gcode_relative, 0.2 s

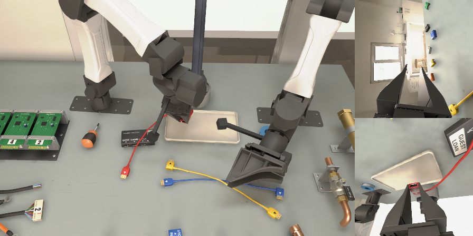R 164 -29 68, -41 28 -87, -33 -93 -15, 21. L 379 95 114, 85 -47 -24, -15 21 -96, 30. Camera 773 4 737, -68 -5 -74, -9 100 0

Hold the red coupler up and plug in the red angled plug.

T1 G91 G1 X-14.3 Y-0.5 Z-20.6 A-1.9 B1.1 C1.0 S16.3
T2 G91 G1 X-0.2 Y-0.2 Z-1.5 A0.1 B0.2 C-0.1 S30.1
